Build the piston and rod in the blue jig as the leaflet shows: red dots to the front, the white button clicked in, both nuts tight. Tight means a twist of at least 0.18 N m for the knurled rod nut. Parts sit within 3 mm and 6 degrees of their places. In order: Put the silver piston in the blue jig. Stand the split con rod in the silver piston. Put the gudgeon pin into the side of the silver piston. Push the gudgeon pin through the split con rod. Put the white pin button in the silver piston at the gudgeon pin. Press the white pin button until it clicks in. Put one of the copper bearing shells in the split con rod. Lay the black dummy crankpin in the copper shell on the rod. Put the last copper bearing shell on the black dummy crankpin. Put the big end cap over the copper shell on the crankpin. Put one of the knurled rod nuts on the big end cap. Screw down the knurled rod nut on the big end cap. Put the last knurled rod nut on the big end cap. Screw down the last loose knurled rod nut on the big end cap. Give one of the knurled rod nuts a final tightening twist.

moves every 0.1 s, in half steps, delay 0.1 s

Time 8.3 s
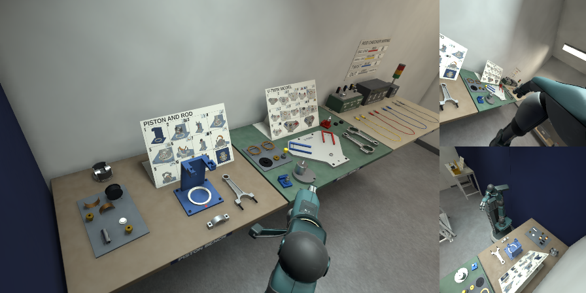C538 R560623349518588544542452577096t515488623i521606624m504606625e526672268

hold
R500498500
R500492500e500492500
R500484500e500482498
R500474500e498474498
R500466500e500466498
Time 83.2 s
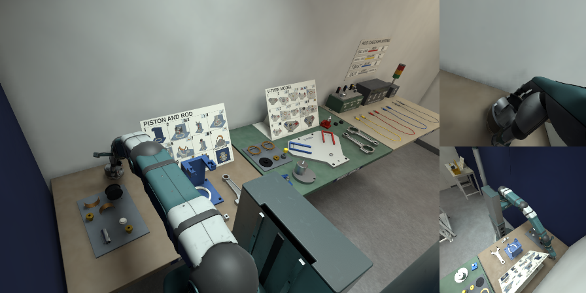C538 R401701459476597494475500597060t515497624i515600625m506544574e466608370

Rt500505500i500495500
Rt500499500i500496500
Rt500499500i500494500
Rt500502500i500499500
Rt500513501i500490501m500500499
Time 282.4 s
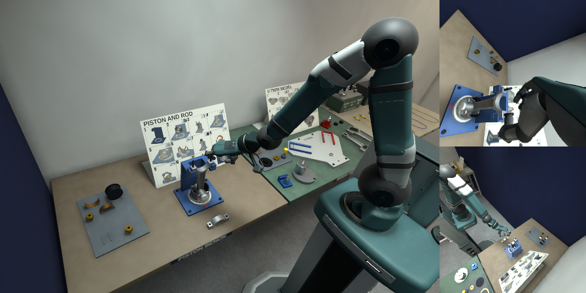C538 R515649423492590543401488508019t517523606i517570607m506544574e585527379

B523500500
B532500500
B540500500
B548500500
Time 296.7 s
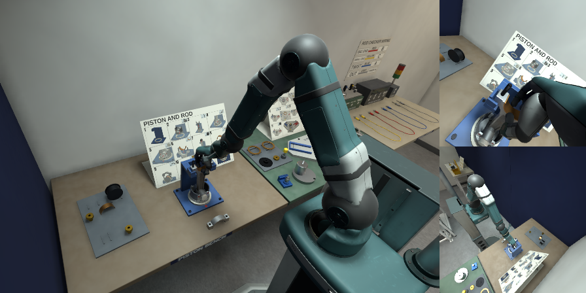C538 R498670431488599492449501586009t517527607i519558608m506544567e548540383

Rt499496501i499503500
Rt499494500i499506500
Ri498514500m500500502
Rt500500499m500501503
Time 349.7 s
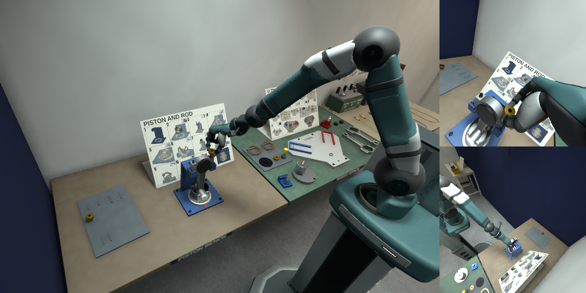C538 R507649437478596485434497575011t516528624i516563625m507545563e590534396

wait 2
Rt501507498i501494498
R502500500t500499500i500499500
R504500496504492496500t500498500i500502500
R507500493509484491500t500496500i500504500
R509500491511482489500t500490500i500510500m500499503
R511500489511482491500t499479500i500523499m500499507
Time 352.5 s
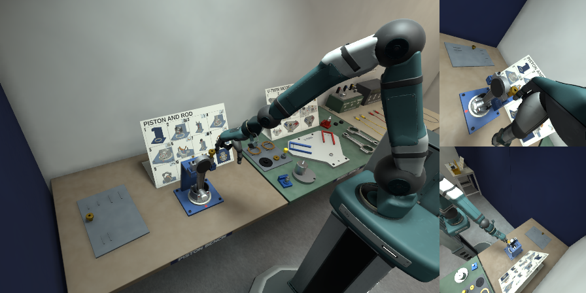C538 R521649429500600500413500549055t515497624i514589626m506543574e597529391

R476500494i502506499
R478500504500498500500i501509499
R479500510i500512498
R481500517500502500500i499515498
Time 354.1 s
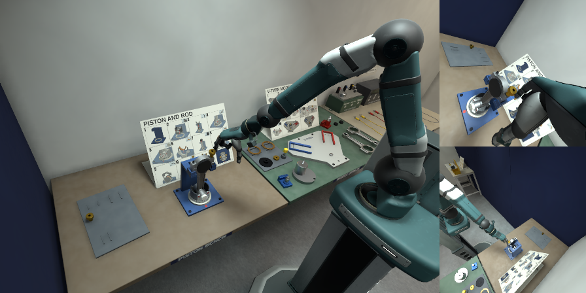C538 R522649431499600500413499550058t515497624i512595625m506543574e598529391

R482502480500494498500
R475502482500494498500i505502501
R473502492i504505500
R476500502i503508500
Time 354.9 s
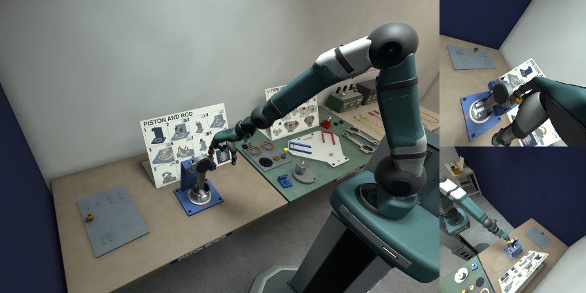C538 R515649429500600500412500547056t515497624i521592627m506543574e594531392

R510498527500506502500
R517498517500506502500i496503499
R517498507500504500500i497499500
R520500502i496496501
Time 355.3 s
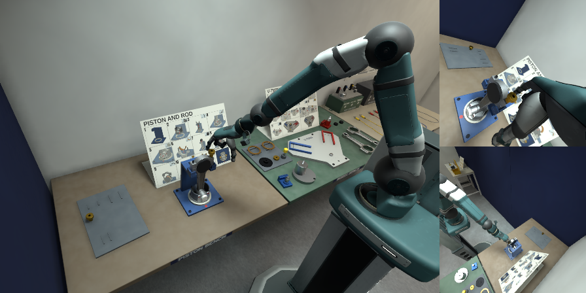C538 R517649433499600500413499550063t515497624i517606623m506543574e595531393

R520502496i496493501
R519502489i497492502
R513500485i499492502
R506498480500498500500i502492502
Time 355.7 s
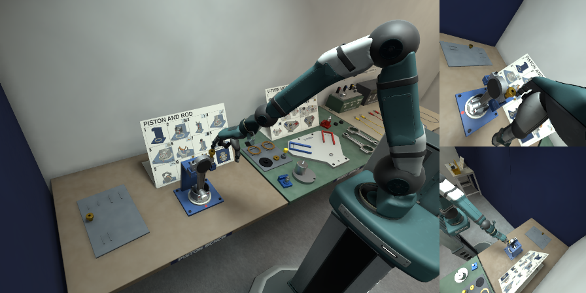C538 R521649432500600500414500551061t515497625i511602624m506543574e598530392

R498500478500496500500i503493502
R492500479500494500500i504494501
R489502481
Ri504499501
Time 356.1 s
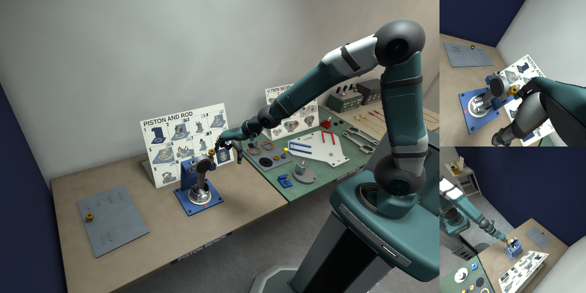C538 R522649430499600500413499549056t515497624i512592625m506543574e598529391

Ri505503501
Ri504505500
Ri503506499
R494498498i502507499
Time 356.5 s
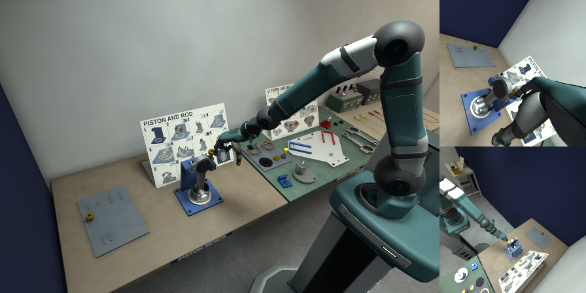C538 R521649429500600500413500548056t515497624i516591627m506543574e598529391

R486500495500498500500i501508499
R480504494500496500500i500508499
R476504500i500510498
R475502506i499511497
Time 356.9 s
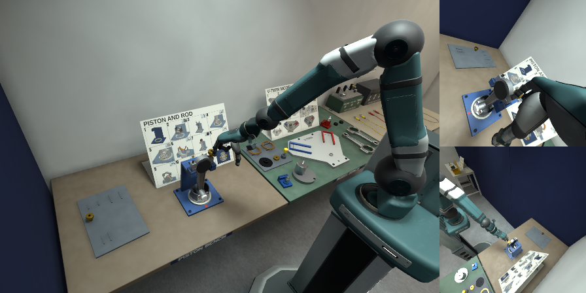C538 R519649427500600500412500547056t515497624i517590627m506543574e596530391

R477502514i499513497
R482500521500502500500i498513497
R494500526500504500500
R502500524500506500500
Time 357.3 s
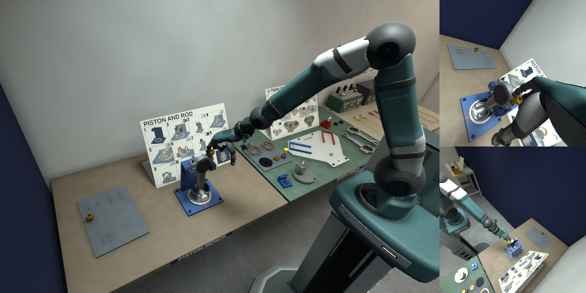C538 R515650430500600500412500547062t515497624i518603624m506543574e594531392

R509500519i496499500
R513498513500504500500i497496500
R519498508500504500500i497495501
R522500504i499494501
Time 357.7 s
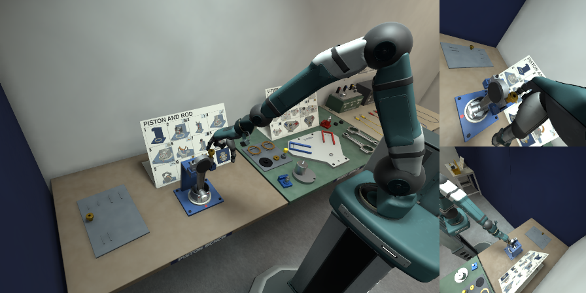C538 R517650433500600500413500550062t515497624i514604623m506543574e595531393

R520500496i500493502
R517500489500500500500i501493502
R511500485500498500500i502494502
R506500480i503493502
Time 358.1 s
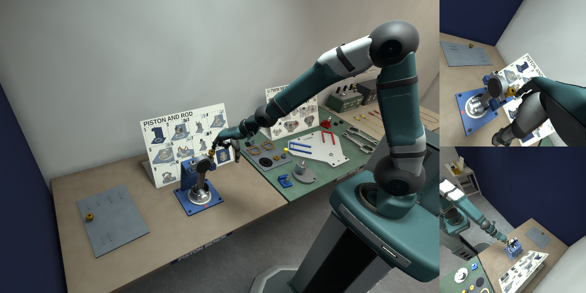C538 R521650432500600500414500551060t515497625i512600624m506543574e597530392

R498502478500496500500
R490502477500494500500i504496501
R482502478
R475502482500494498500i505501500
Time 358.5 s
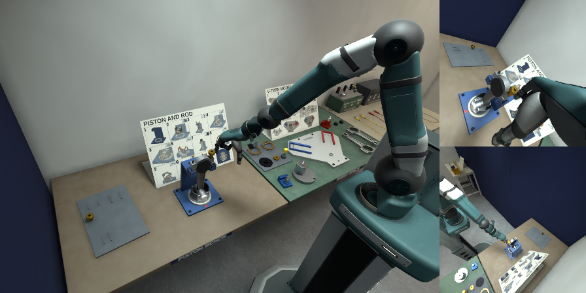C538 R521649430499600500413499549056t515497624i512591626m506543574e597530391

R473502492i504505500
R474500502i503508499
R477500508i502512499
R479500514i500516498
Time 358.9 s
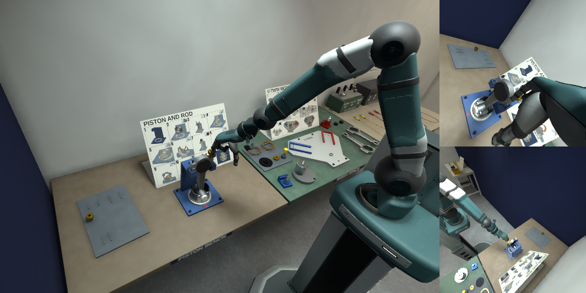C538 R517650428500600500412500547053t515497624i518585627m506543574e595531391

R488500523500502500500i500518497
R498500530500506502500i498517496
R508498527500506502500i497511497
R517498517500504500500i497503499
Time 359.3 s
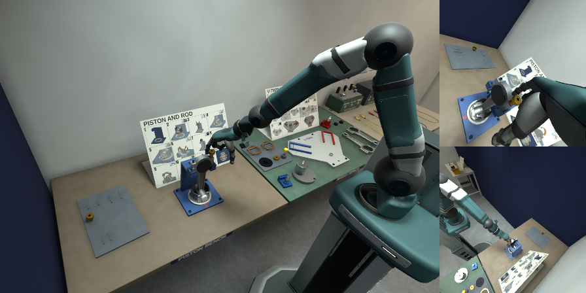C538 R515650432500600500413500549062t515497624i519604624m506543574e594532393

R517500507500504500500i496495501
R518500501i497491502
R520500496i498490502
R521500490i499490502
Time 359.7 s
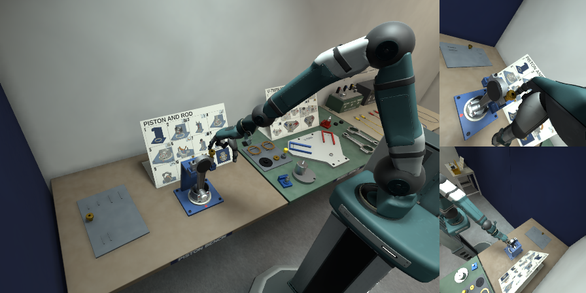C538 R519650433499600500414500551061t515497625i515603624m506543574e596530393

R515502483500498500500i500490502
R506500478500496500500i502491502
R498500478500494498500i503493502
R490502477500494498500i504496502
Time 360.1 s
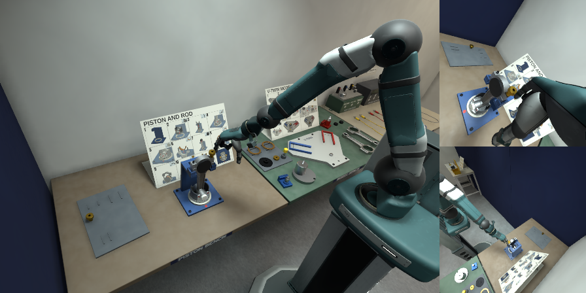C538 R522649431499600500413499550057t515497624i512594625m506543574e598529391

R483502481500494500500i505499501
R475502484i505503500
R474500494500496500500i503505499
R476500502i502509499
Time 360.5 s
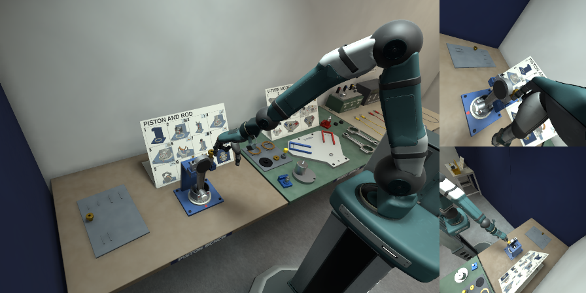C538 R519650428500600500412500548053t515497624i516586627m506543574e596530391

R477500510i501512499
R481500515500502500500i500515498
R489500515i498516497
R497500514i496514496
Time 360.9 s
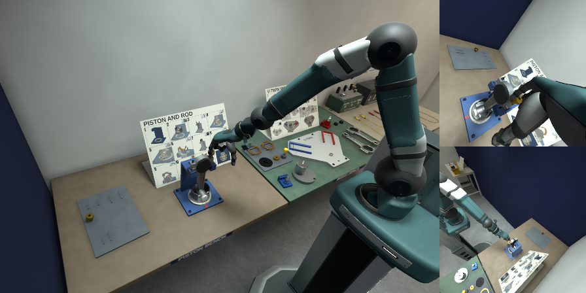C538 R515650429500600500412500547057t515497624i520593627m506543574e594531392

Ri495509497
hold
Ri497499500
R502500500500500500500i498496501
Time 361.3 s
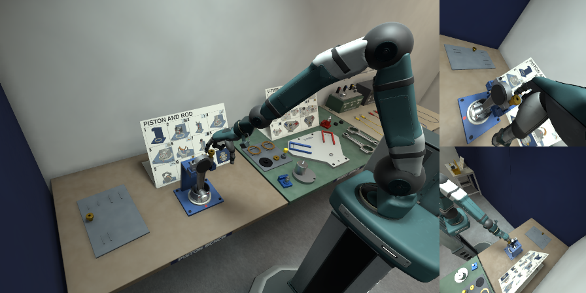C538 R515650430500600500412500547063t515497624i516605623m506543574e594531392

Ri498495501
R504500500i499493502
Ri499492502
Ri500491502
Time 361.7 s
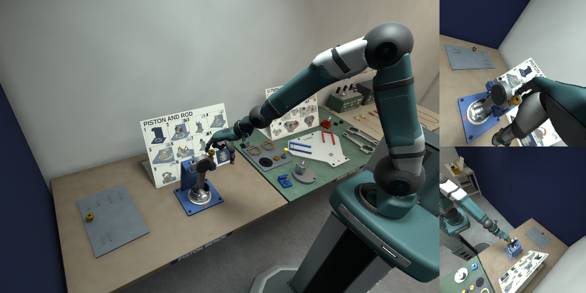C538 R515650430500600500412500547062t515497625i514603624m506543574e594531392

Ri500491502
Ri500490502
R504502504i500490502
R505502510500502500500i500489502
R511504515500504500500i500489502
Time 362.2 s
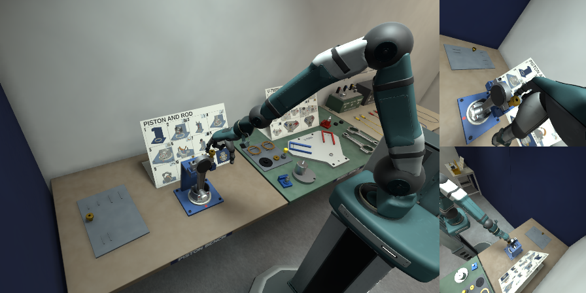C538 R515650431500600501412499547060t515497624i515600625m506543574e594531392

R517504517498506500500
R521502512i499490502
R524500504500504498500i499489502
R524500498
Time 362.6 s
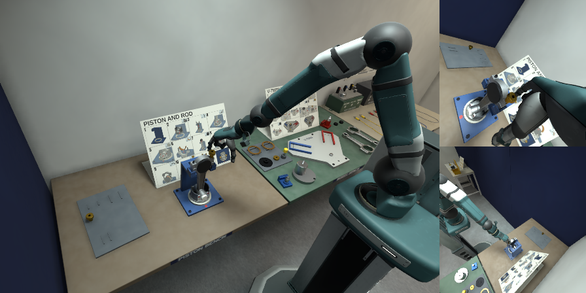C538 R517650434499600500413499550059t515497624i514598625m506543574e595531393

R523502490
R517502483500498500500
R510500479i502495501
R503500482i502500500
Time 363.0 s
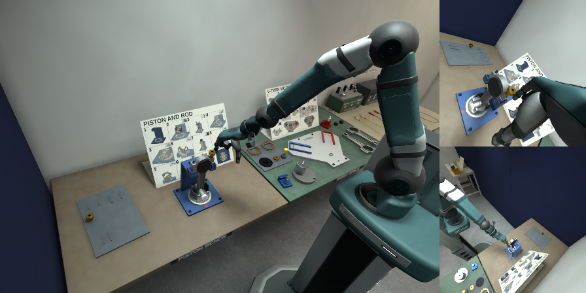C538 R521650432499600500414499550055t515497624i514589627m506543574e597530392

R501500492500498498500i501505500
Ri500507499
Ri500508499
Ri500508498
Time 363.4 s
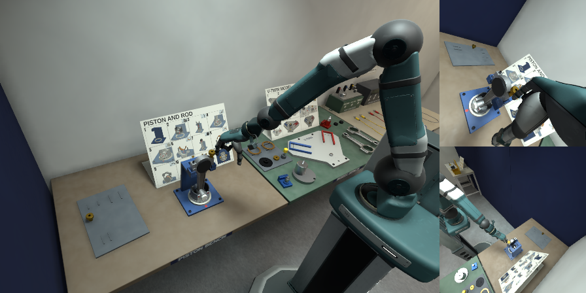C538 R522650430500600500413500549056t515497624i515591627m506543574e597530391

Ri500509498
R494500496
R491500489500498500500i501509498
R485500487500496500500i501510498
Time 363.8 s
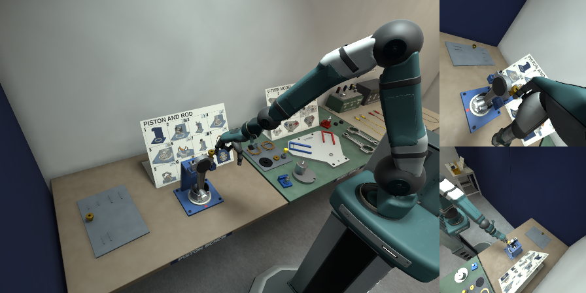C538 R522650429500600500413500549057t515497624i514593626m506543574e597530391

R479500488502496500500i502510498
R479500492502496502500i502511498
Ri502512497
Ri502514497
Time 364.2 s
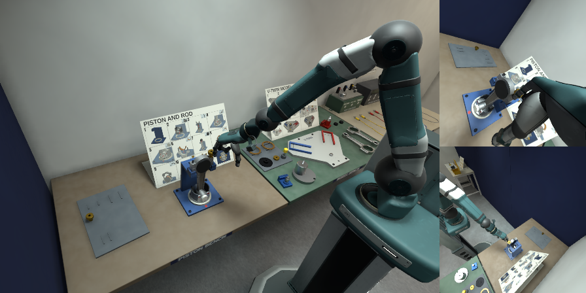C538 R520650428500600500412500547056t515497624i515591626m506543574e596530391

Ri501516496
R492498501500500500500i501516496
Ri499516496
hold
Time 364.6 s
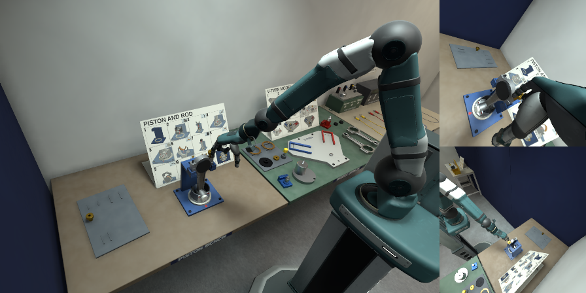C538 R519650427500600500411500547059t515497624i519598625m506543574e596530391

Ri498511496
Ri498509497
R499498508i497506498
Ri497504499
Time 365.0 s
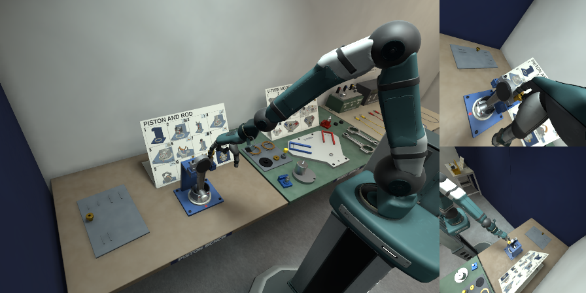C538 R519650427500600500411500546063t515497624i519605624m506543574e596530391

Ri496501499
Ri496500499
R495500510i495498500
R489500513i495497500
R486500519i495498500
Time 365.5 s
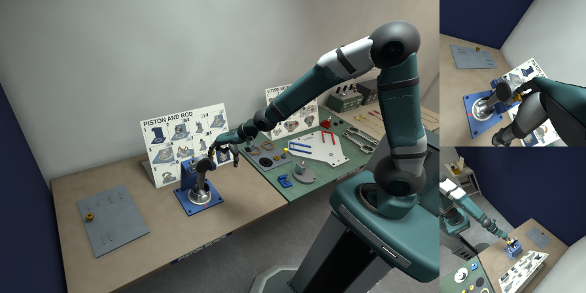C538 R518650427500600500411500546061t515497624i518601625m506543574e595531391

R488500523i494499500
R494500520i494500499
R501500514i495499499
Ri495498500
